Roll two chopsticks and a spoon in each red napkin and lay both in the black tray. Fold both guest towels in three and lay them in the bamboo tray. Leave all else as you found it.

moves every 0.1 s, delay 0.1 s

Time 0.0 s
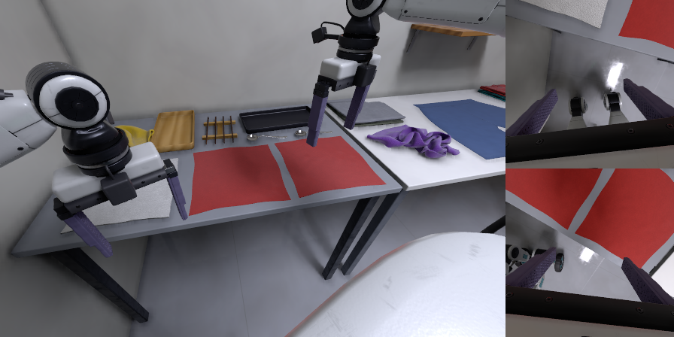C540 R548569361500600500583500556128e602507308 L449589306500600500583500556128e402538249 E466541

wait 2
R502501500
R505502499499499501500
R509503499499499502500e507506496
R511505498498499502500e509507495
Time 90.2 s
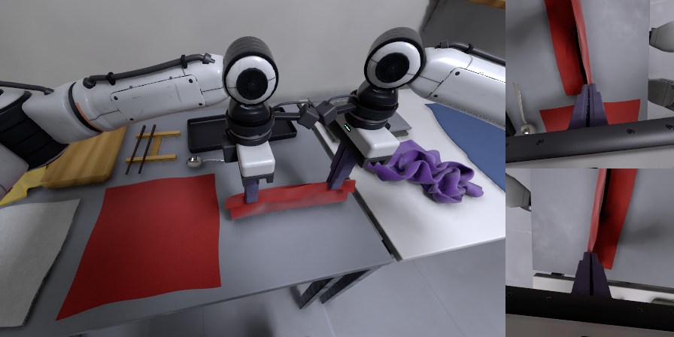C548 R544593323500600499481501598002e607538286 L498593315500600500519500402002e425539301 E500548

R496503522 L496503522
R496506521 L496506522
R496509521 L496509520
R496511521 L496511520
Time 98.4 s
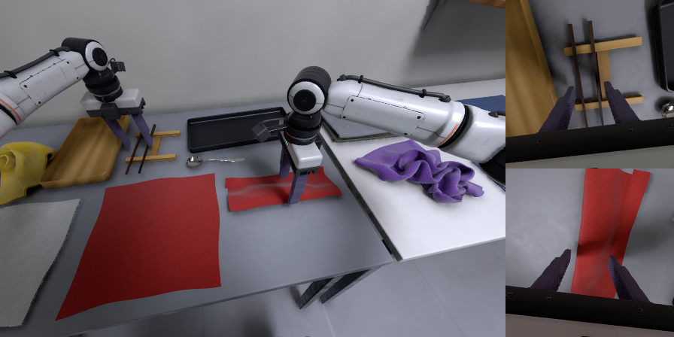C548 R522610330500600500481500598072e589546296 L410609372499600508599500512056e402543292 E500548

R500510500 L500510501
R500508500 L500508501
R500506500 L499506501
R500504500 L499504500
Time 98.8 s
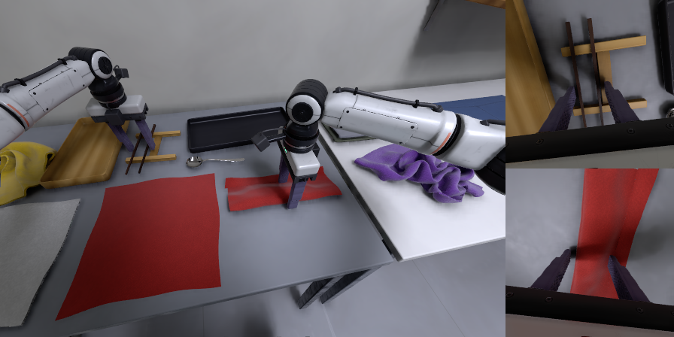C548 R522615329500600500481500598072e589548295 L410613373499600508599500512056e403545293 E500548

L500502500
hold
hold
hold
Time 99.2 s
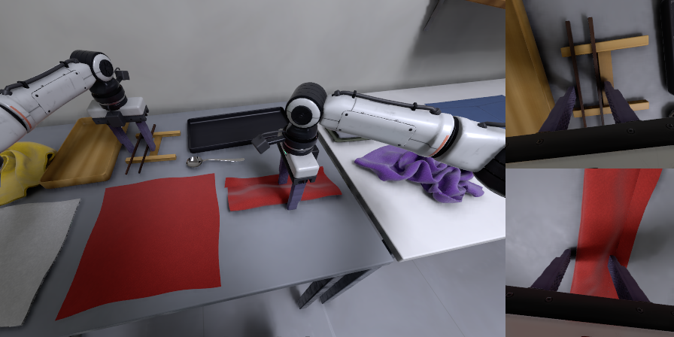C548 R522616329500600500481500598072e589549295 L410614373499600508599500512056e403545293 E500548

R500500500500500500496 L500500500500500500496
hold
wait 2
R500500500500500500496 L500500500500500500496
hold
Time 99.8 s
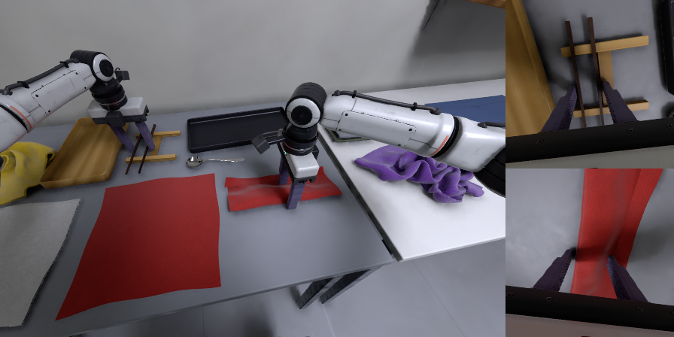C548 R522616329500600500481500598064e589549295 L410614373499600508599500512048e403545293 E500548

R500500500500500500496 L500500500500500500496
hold
R500500500500500500496 L500500500500500500496
hold
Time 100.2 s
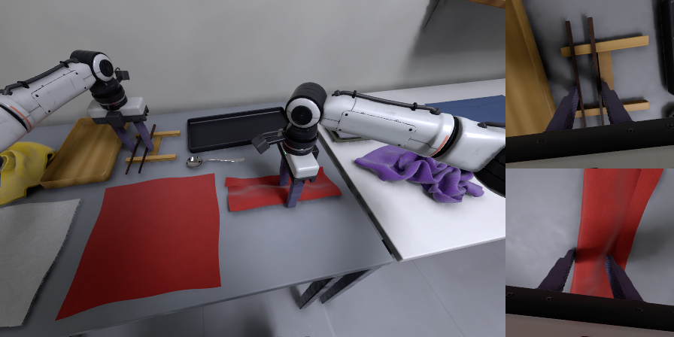C548 R522616329500600500481500598056e589549295 L410614373499600508599500512040e403545293 E500548

R500500500500500500496 L500500500500500500496
hold
R500500500500500500496 L500500500500500500496
hold
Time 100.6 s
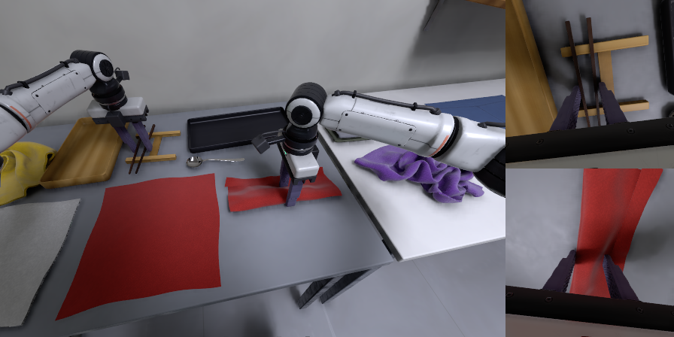C548 R522616329500600500481500598048e589549295 L410614373499600508599500512032e403545293 E500548

hold
hold
hold
hold
L500500500500500500497
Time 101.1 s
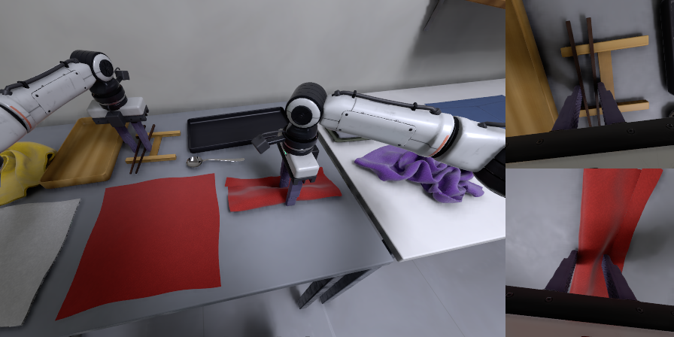C548 R522616329500600500481500598048e589549295 L410614373499600508599500512032e403545293 E500548

L500500500500500500497
L500500500500500500497
hold
hold
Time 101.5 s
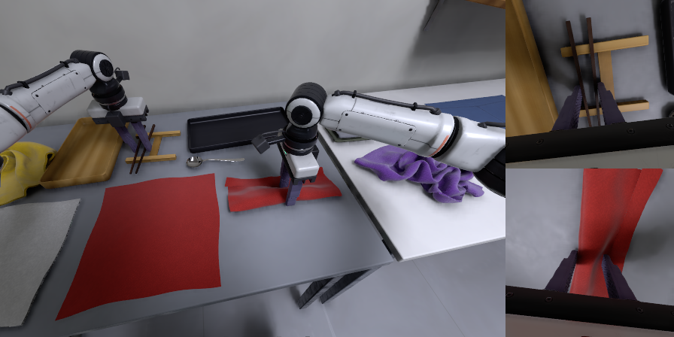C548 R522616329500600500481500598048e589549295 L410614373499600508599500512029e403545293 E500548

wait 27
R500500500500500500496 L500500500500500500496
hold
hold
hold
hold
R500500500500500500496 L500500500500500500496
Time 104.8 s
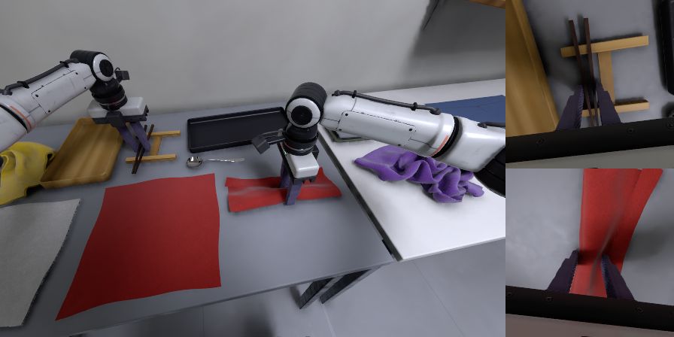C548 R522616329500600500481500598044e589549295 L410614373499600508599500512025e403545293 E500548

hold
R500500500500500500496 L500500500500500500496
hold
R500500500500500500496 L500500500500500500496
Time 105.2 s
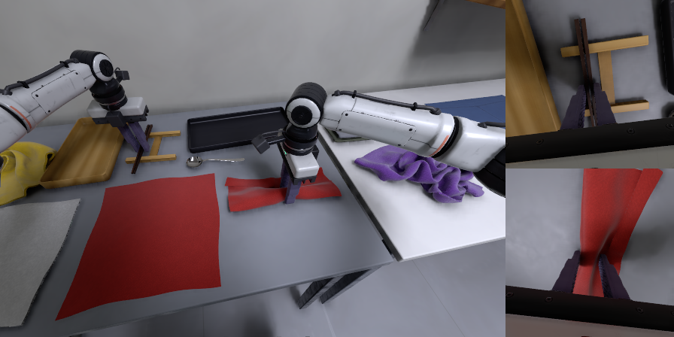C548 R522616329500600500481500598036e589549295 L410614373499600508599500512017e403545293 E500548

hold
R500500500500500500496 L500500500500500500497
hold
R500500500500500500496 L500500500500499500497
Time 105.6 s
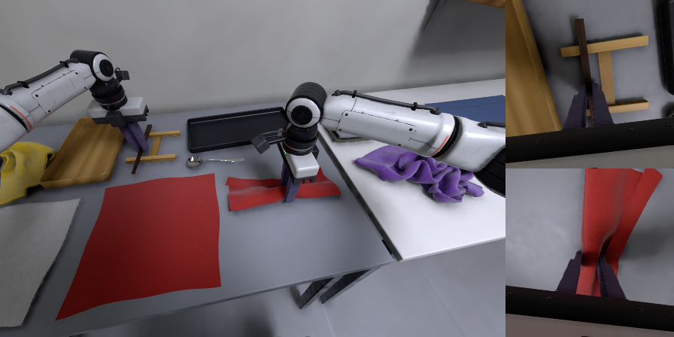C548 R522616329500600500481500598029e589549295 L410614373499600508599500512011e403545293 E500548

hold
R500501500500500500496
hold
R500500500500500500496
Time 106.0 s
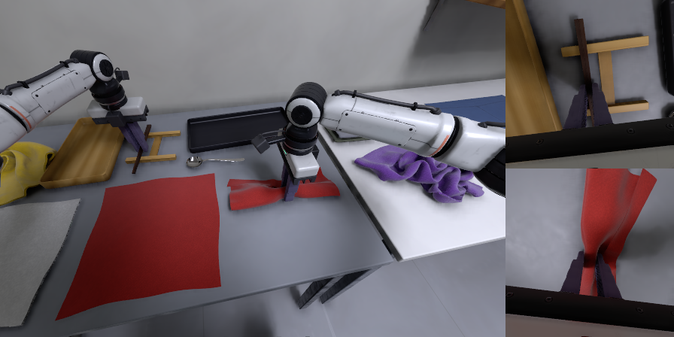C548 R522616329500600500481500598021e589549295 L410614373499600508599500513011e403545293 E500548

R500500500
R500500500500500500496
hold
R500500500500500500496
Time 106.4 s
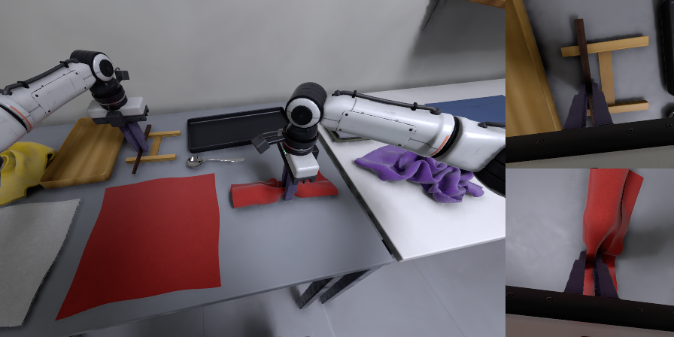C548 R522616329500600500481500598015e589549295 L410614373499600508599500513011e403545293 E500548

hold
hold
R500501500
R500501500500500500496
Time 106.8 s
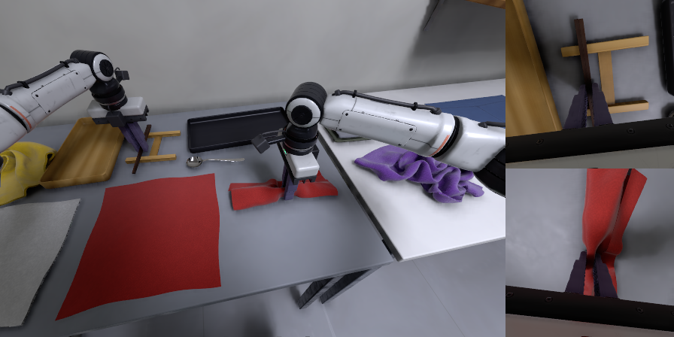C548 R522615329500600500481500598014e589549295 L410614373499600508599500513011e403545293 E500548

hold
hold
hold
hold
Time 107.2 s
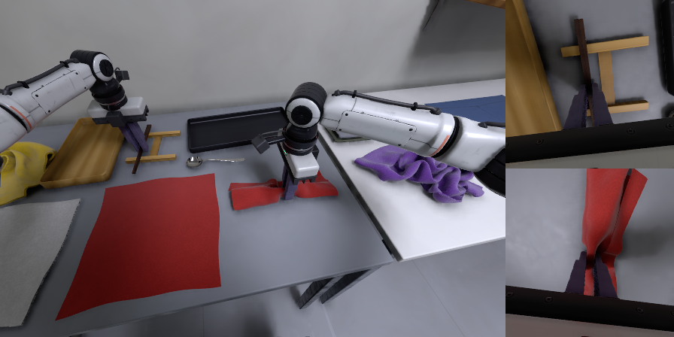C548 R522616329500600500481500598013e589549295 L410614373499600508599500513011e403545293 E500548

hold
hold
hold
hold
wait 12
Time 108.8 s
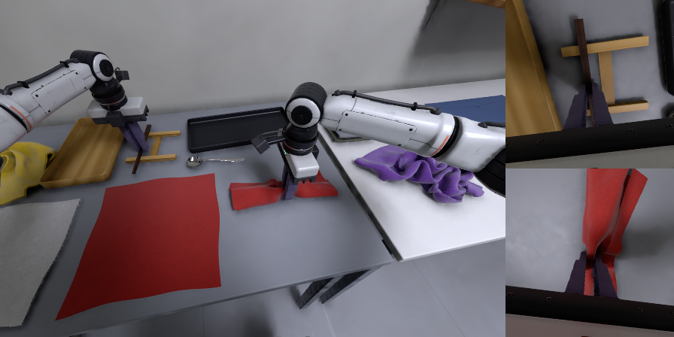C548 R522616329500600500481500598013e589549295 L410614373499600508599500513011e403545293 E500548

hold
hold
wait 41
R500500500 L500498500
R500498500 L500495500
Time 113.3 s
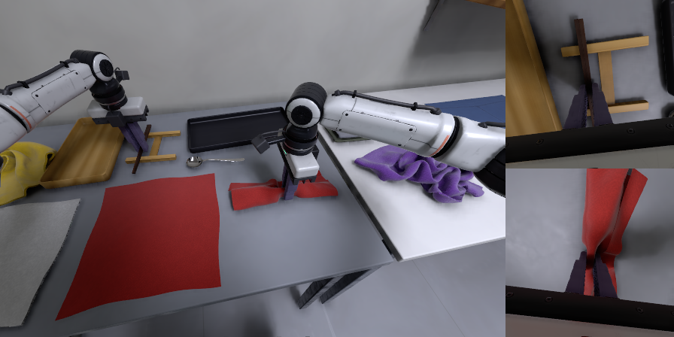C548 R522616329500600500481500598013e589549295 L410614373499600508599500513011e403545293 E500548

R500496501 L500489499
R500494501 L500485499
R500492501 L500481498500501500500
R499490502 L501480497500502500500
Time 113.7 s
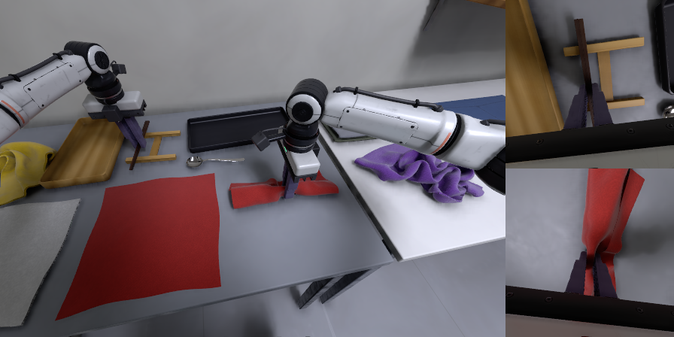C548 R522613330500600500481500598013e589548295 L410608372499600509599500513011e401542292 E500548

R499490502 L502483494500504500500
R499490502 L504487491500507500500
R500490502 L506491485500511500500
R500490501 L508495481500515500500e480496487
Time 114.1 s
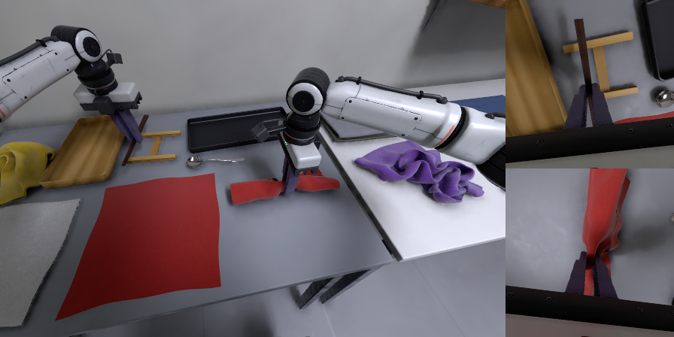C548 R522609331500600500481500598013e589546296 L412602368499600509600501502011e396541289 E500548

R500491501 L508498479500516500500e481499487
R499491502 L508499479499517500500e484501487
R498490504 L508499479499517500500
R498490504 L508499479499517500500
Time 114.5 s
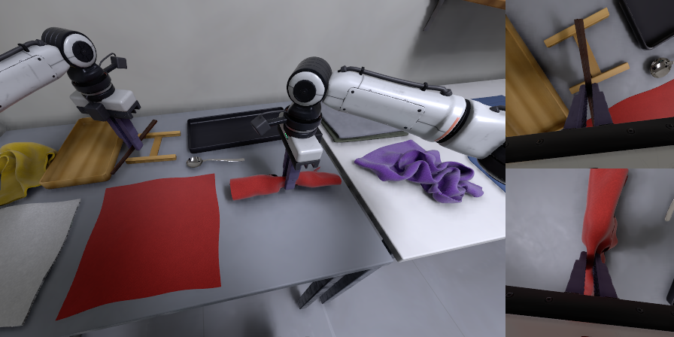C548 R522606331500600500481500598013e588544296 L415601360501600509598501479011e390541284 E500548

R497490505 L509499478499517499500
R496490506 L509499478500517499500
R496489507 L508499478500517500500
R496489507 L509498478499517500500
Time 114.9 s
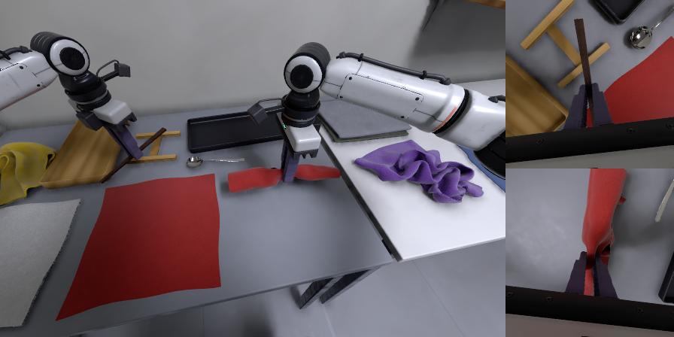C548 R520600334500600500481500598013e586542297 L419601349503600509588501452011e382542277 E500548

R495490506 L510499478499517500500
R495490507 L510501478499517500500
R495489508 L512502478499517499500
R495490508 L513502477500517499500
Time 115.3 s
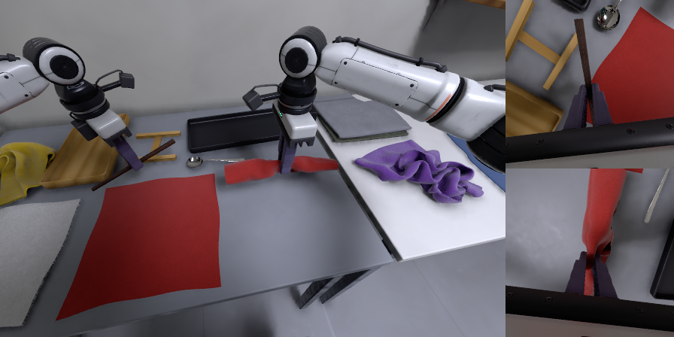C548 R518596337500600500481500598013e582539299 L424601340505600507572501430011e379542273 E500548

R495492508501500500500 L513503476500517500500
R495494509502500500500 L512503476499517500500
R494495511503500500500 L513503476499517500500
R494496512503500501500 L513503476500517500500e494498492
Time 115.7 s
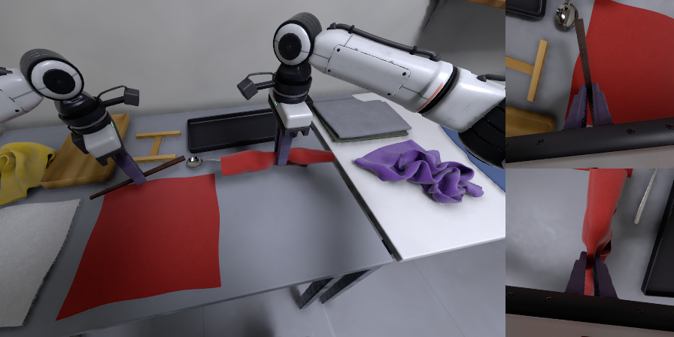C548 R516593341500600502481498598013e578537300 L430602329507600505551501414011e376543269 E500548

R493497512503499501500 L513503476500517500500
R493497512503499501500 L512503477499516500500
R494497510503499501500 L512503479499515500500
R495498509503500500500e496495501 L510503481499513500500
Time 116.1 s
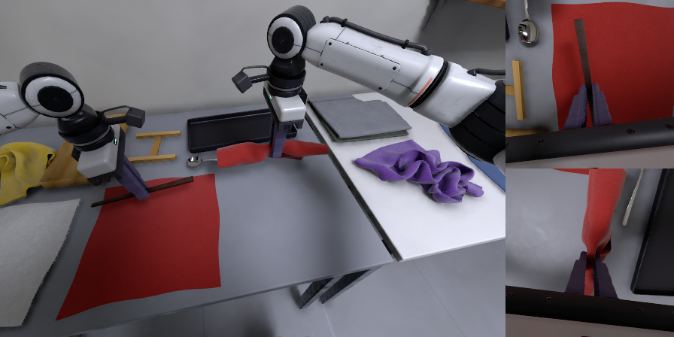C548 R513592346498600506480494598013e576537300 L434603320508600504531501405011e374542267 E500548

R496498507502500500500 L507502486500510499500
R498498504 L504501492500506499500
R499499502501500501500 L502500497
hold
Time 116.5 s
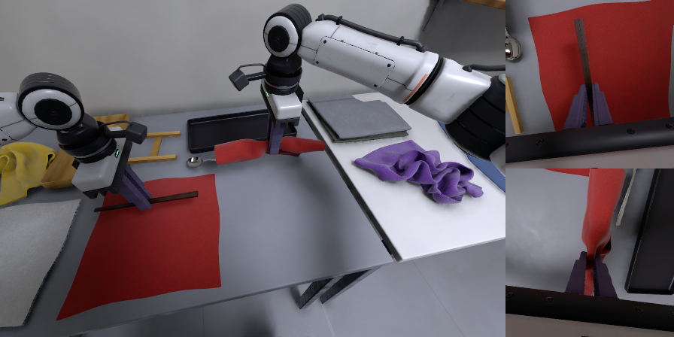C548 R512591348498600509480491598013e574536301 L437604315509600503519501402011e373543266 E500548

hold
hold
hold
hold
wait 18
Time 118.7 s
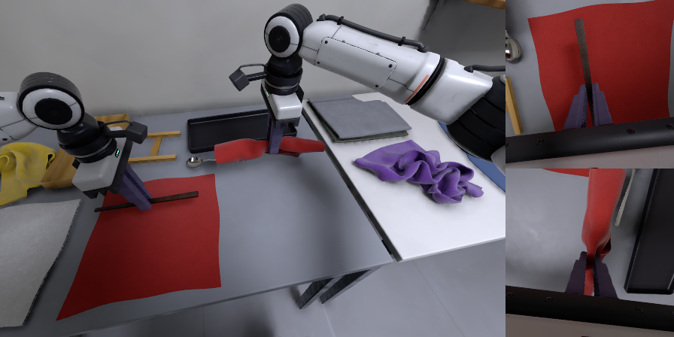C548 R512591348498600509480491598013e575536301 L437604315509600502519501402011e373543266 E500548

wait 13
R502500500 L502500501500501500500 B500500501
B500500503
R502500500 L501500501 B500500505
R503499499500501499500 L502500501 B500500507
R505499499 L503500502500501500500 B500500509
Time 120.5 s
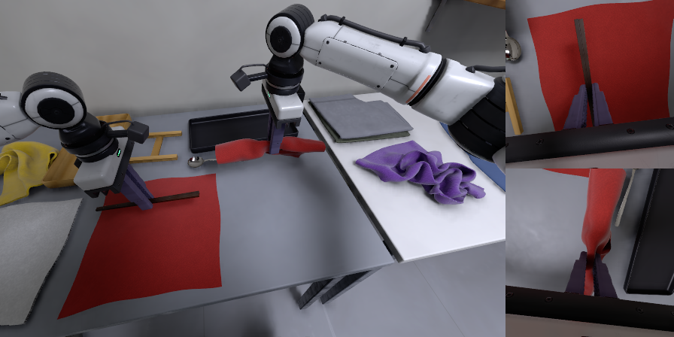C548 R513591348498600509480491598013e575536301 L438604315509600502518501402011e374543266 E500548

R506500500500501500500 L505500503500502500500 B500500511
R508500499500502501500 L506500503500502500500 B500500512
R509500498500502500500 L507500504500502500500 B500500513
R511500499500503500500 L509500505500502500500 B500500515
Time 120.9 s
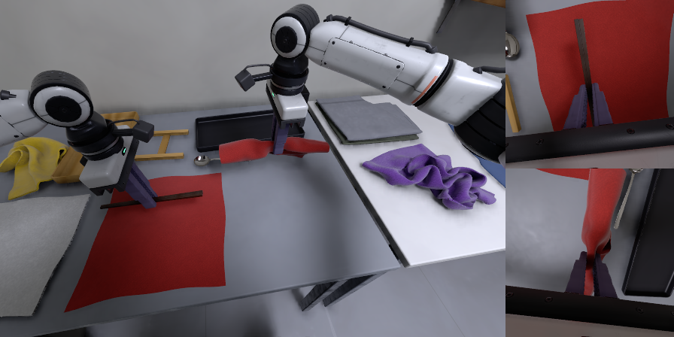C548 R516591348498600509483491598013e578536300 L440604316509600502515501401011e376543269 E500548

R512500498499503500500 L510500505500502500500 B500500516
R514500498499503500500 L510500505500503500500 B500500517
R516500497500503500500 L512499506500503500500 B500500519
R516500497500503500500 L513500507500503500500 B500500520
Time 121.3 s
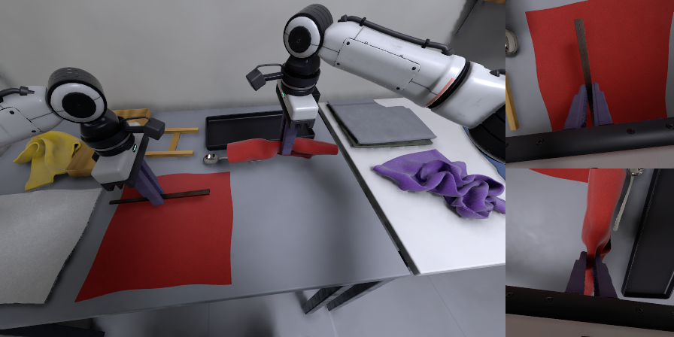C548 R521591347499600509487491599013e583537299 L445604319509600501511500401011e379544273 E500548

R517500497500503500500 L514500507500504500500 B500500521
R518500496500504500500 L514500507500504500500 B500500521
R519500496500505500500 L516500507500504500500 B500500522
R520499495499504500500 L517500507501504500500 B500500523
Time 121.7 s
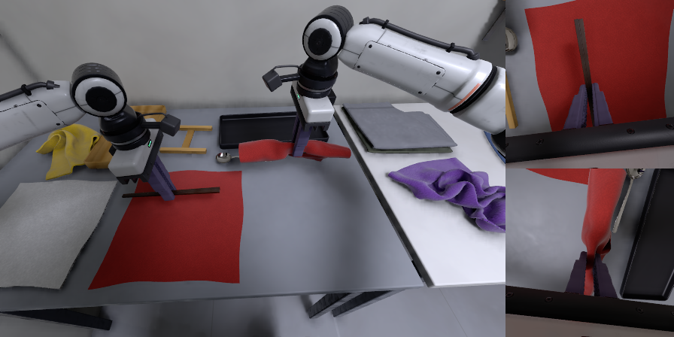C548 R529592346499600509493491599013e590537296 L451604322509600501506500400011e384545278 E500548

R520499495499504500500e516496493 L517500506501505500500 B500500524
R521500495500505500500 L517500506500505500500e513498512 B500500524
R521500494500505500500 L518500507500505500500 B500500524
R522500493500505500500 L519499507500504500500 B500500523
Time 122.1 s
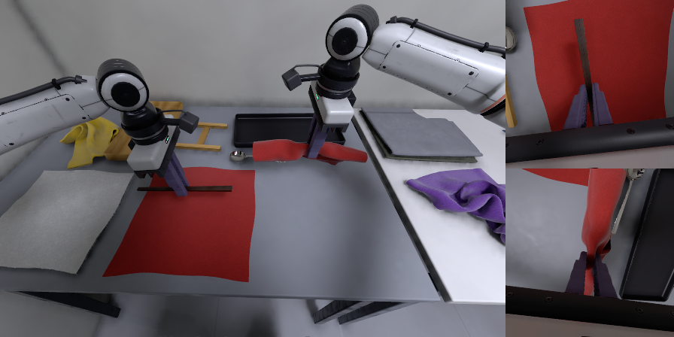C548 R537591344500600509499491600013e596536293 L458604324508600500499500400011e389544284 E500548

R522500492500504499500 L519500506500504500500 B500500523
R522500492499504499500 L519500506500505499500 B500500524
R521500492499505500500 L519500505500505499500 B500500524
R520500492500505500500 L519500504500505500500 B500500522
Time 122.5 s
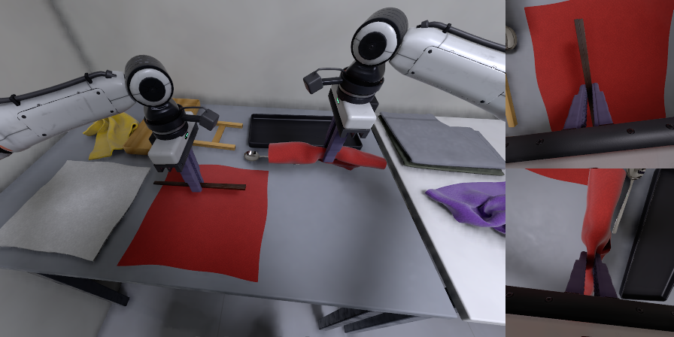C548 R548591340501600508507492599013e605537288 L467604328509600499491500400011e397545289 E500548

R520499492500505500500 L519500504501505500500 B500500521
R520499492500504500500 L518500505501504500500 B500500521
R518500491500504500500 L517500504500504500500 B500500521
R517500491500504500500 L517500503500504500500 B500500520
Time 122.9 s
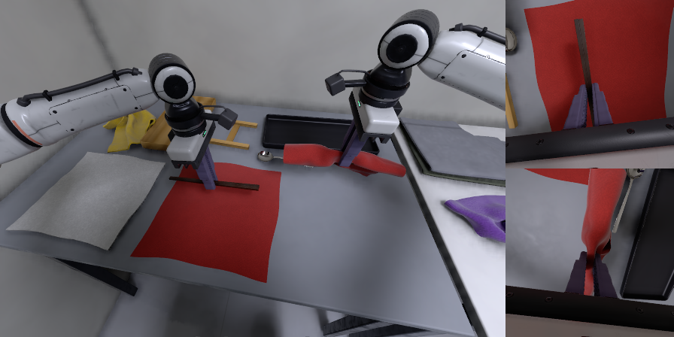C548 R557591336501600509514491599013e612537282 L475604330508600499484501401011e405545293 E500548

R517500492499504500500 L517500503500504500500 B500500518
R517500492499504500500 L516499503500504500500 B500500516
R516500491500504500500 L515499503500504500500 B500500515
R514499492500503500500 L514500502501503500500 B500500514
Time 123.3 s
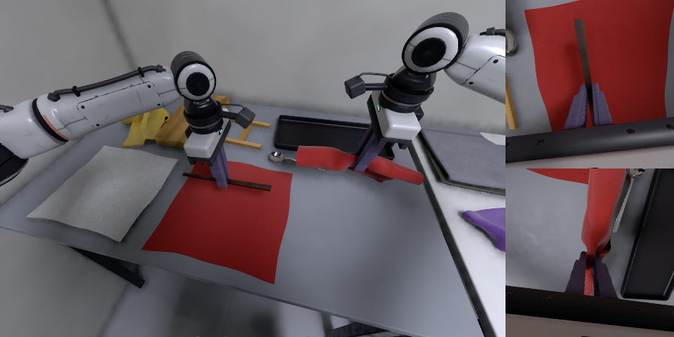C548 R564591333502600508520492598013e617538276 L483604331508600498478500402011e412545296 E500548

R513499493500503500500 L512500501501503500500 B500500513
R512500493500503500500 L511500501500503499500 B500500511
R510500494500503500500 L511500501500502499500 B500500510
R509500495 L510500501500502500500e508495503 B500500508
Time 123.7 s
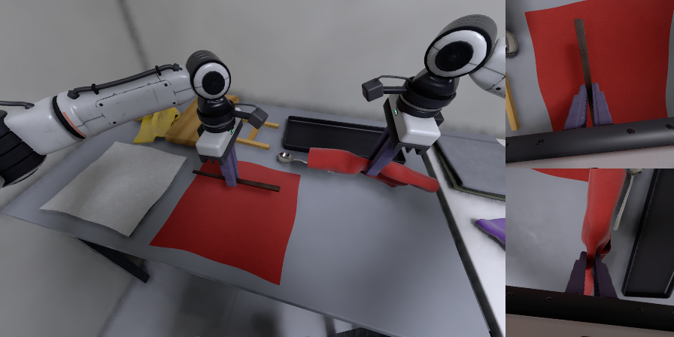C548 R570591329502600508525491597013e621538272 L488604331509600498474500404011e416545298 E500548

R508500495500502500500 L508500501e508495503 B500500506
R507500495 L507500500500502500500 B500500504
R505499496500501500500 L505500500
R504499498 L504500501
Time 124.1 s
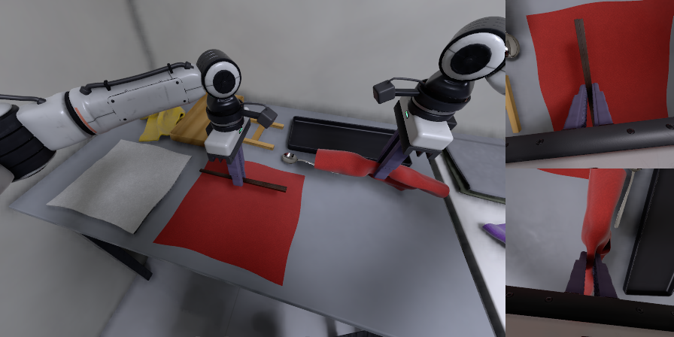C548 R573591327502600509527491596013e623538269 L491604332508600498471500404011e419543299 E500548

R503500499500501500500 L504500500500501500500
R501500499
R501500499 L501500500
hold
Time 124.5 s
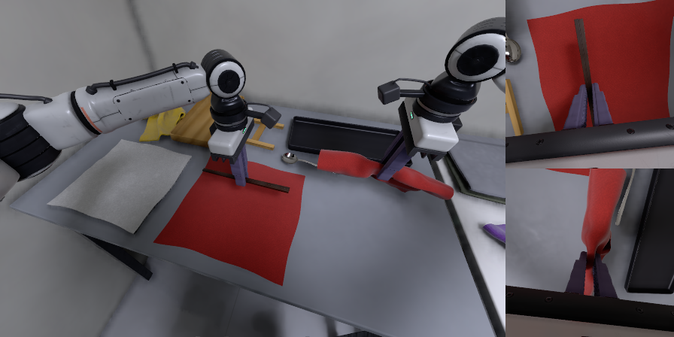C548 R574591327502600509528491596013e624538268 L493604332508600498470500405011e420543299 E500548

hold
hold
hold
hold
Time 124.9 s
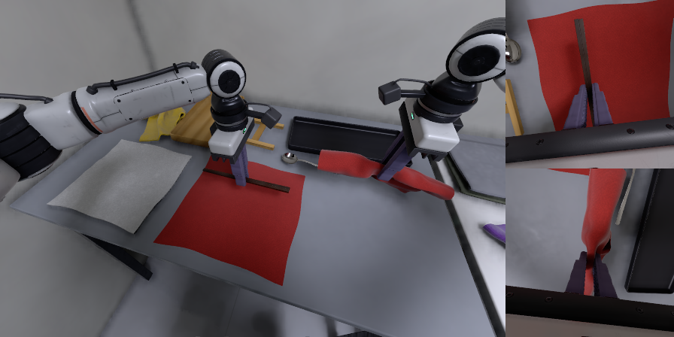C548 R574591327502600508528491596013e624538268 L493604332508600498470500405011e420543299 E500548

hold
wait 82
R500500502
R500500506
R499500511500499500500
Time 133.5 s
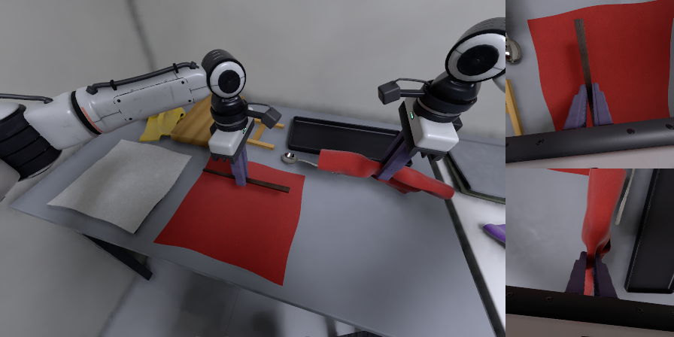C548 R574591328502600508528491596013e623538269 L493604332508600498470500405011e420543299 E500548

R499500515500498500500
R500500520
R499500523501498500500
R499502523
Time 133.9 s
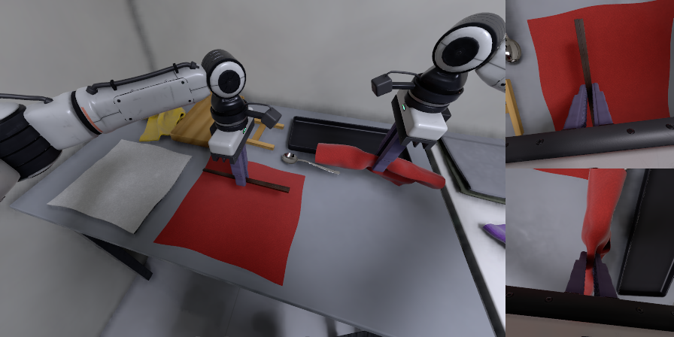C548 R574591335502600508526492596013e621538272 L493604332508600498470500405011e420543300 E500548

R499503521501499499500
R499505519500499500500
R499507518
R499510517
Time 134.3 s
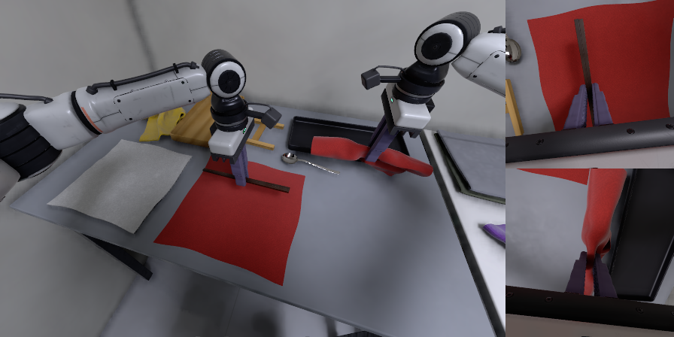C548 R574593344502600508524492597013e616539278 L493604332508600498470500405011e420543299 E500548

R498510516501500499500
R499510516502500499500
R500509517503500499500
R501508518504500499500
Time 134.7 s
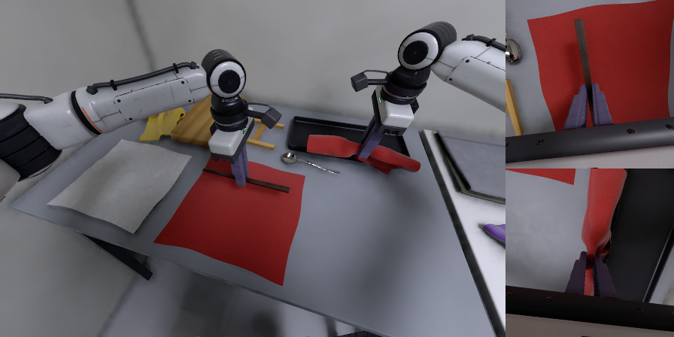C548 R573598351503600509524490597013e612540282 L493604332508600498470500405011e421543299 E500548

R501507519505500499500
R501507519506500499500
R502507520507500499500e497500503
R502507519507500499500
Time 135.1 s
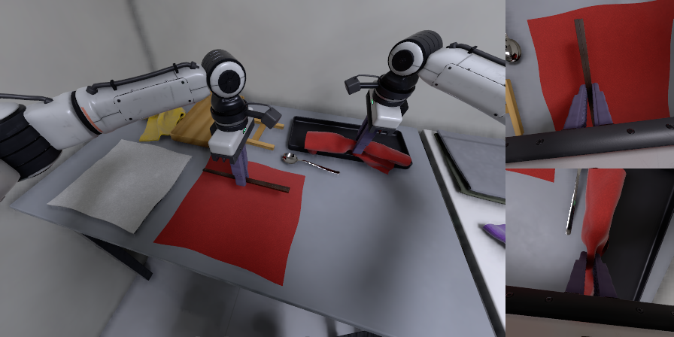C548 R574602361505598518524482595013e609542284 L493604332508600498470500405011e420543299 E500548

R501505518506500499500
R502505517506500498500
R503505517506500498500
R503505516506500499500
